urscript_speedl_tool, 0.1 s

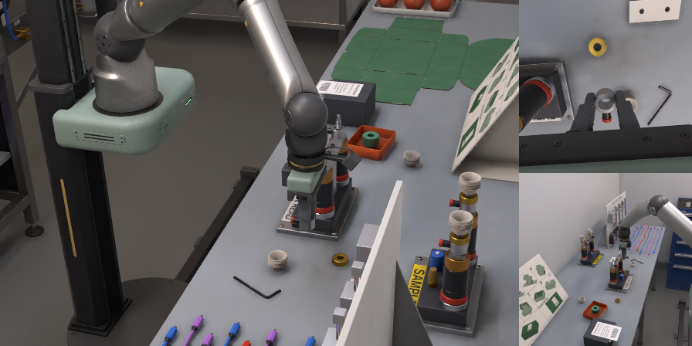R 57 904 1378, 0 100 0, -29 0 -96, 27. Base. Camera 999, -2 50 87, 100 4 0

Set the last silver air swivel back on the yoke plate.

speedl(in_tool([0.000, -0.053, -0.216, 0.00, 0.00, 0.00]), a=5)
rq_move(255)
set_base([0.000, 0.000, 0.00])
